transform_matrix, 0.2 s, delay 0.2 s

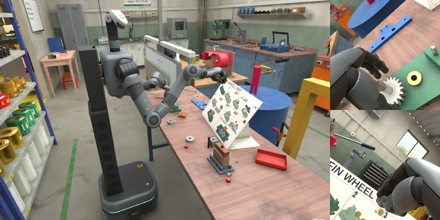R 609 -337 1118, 63 -14 -77, 75 -16 64, 0, tips 16 41 123, 24 52 125, 6 50 124, -13 41 61. L 439 61 875, 1 1 -100, -100 8 -1, 67, tips 17 -5 123, 27 -88 125, 6 -88 125, -13 -40 66. Base. Camera -116 -1242 1485, 32 84 -44, 93 -37 -3
right matrix: 0.207 0.752 0.625 0.609 0.978 -0.157 -0.135 -0.337 -0.004 0.640 -0.769 1.118; gripper: 0.000; thumb: 0.016 0.041 0.123; index: 0.024 0.052 0.125; middle: 0.006 0.050 0.124; ring: -0.013 0.041 0.061
left matrix: -0.082 -0.997 0.013 0.439 -0.997 0.082 0.008 0.061 -0.009 -0.013 -1.000 0.875; gripper: 0.067; thumb: 0.017 -0.005 0.123; index: 0.027 -0.088 0.125; middle: 0.006 -0.088 0.125; ring: -0.013 -0.040 0.066
base: 0.000 0.000 0.000

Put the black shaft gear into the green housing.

right matrix: 0.206 0.754 0.624 0.609 0.979 -0.155 -0.135 -0.338 -0.005 0.638 -0.770 1.118; thumb: 0.017 0.044 0.122; index: 0.024 0.049 0.124; middle: 0.006 0.049 0.124; ring: -0.013 0.041 0.060
left matrix: -0.082 -0.997 0.013 0.439 -0.997 0.082 0.008 0.061 -0.009 -0.012 -1.000 0.922; index: 0.028 -0.088 0.125; ring: -0.013 -0.040 0.067
